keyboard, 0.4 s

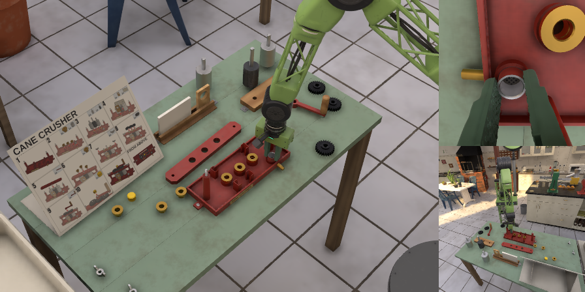R 178 1474 1280, 0 100 0, -87 0 50, 25. Base. Camera 1499, 0 74 67, 100 -1 0

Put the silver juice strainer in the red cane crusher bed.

> a1 s1 z15
